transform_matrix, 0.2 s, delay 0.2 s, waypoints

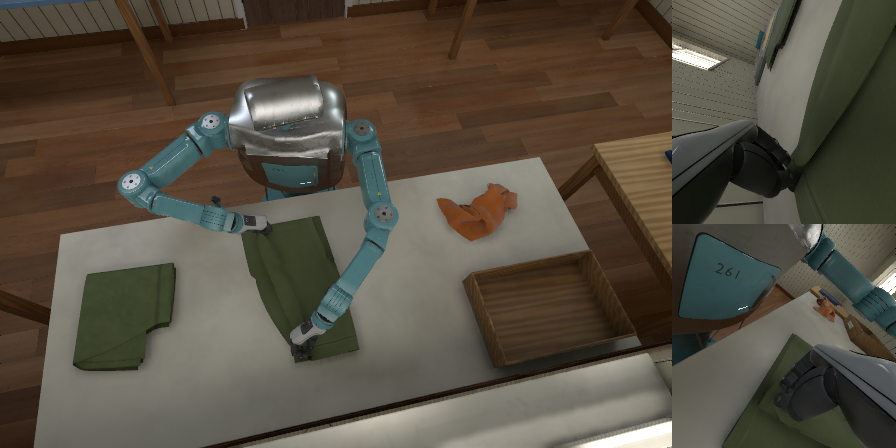R 407 -89 28, -8 -2 -100, -25 97 0, 0, tips 13 45 121, 17 59 125, 4 57 125. L 794 102 28, 45 11 -89, -34 94 -6, 0, tips 16 -42 123, 21 -57 125, 4 -54 124. Base. Camera 958 165 1208, -45 1 -89, -4 100 3
right matrix: -0.965 -0.247 -0.084 0.407 -0.246 0.969 -0.021 -0.089 0.087 0.000 -0.996 0.028; gripper: 0.000; thumb: 0.013 0.045 0.121; index: 0.017 0.059 0.125; middle: 0.004 0.057 0.125
left matrix: -0.824 -0.343 0.451 0.794 -0.330 0.938 0.109 0.102 -0.460 -0.059 -0.886 0.028; gripper: 0.000; thumb: 0.016 -0.042 0.123; index: 0.021 -0.057 0.125; middle: 0.004 -0.054 0.124
base: 0.000 0.000 0.000

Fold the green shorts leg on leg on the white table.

right matrix: -0.965 -0.246 -0.084 0.407 -0.246 0.969 -0.021 -0.095 0.087 0.000 -0.996 0.027; thumb: 0.019 0.066 0.111; index: 0.020 0.038 0.116; middle: 0.005 0.050 0.121
left matrix: -0.825 -0.343 0.449 0.794 -0.330 0.938 0.109 0.102 -0.458 -0.059 -0.887 0.027; thumb: 0.017 -0.051 0.119; index: 0.020 -0.047 0.122; middle: 0.004 -0.053 0.123
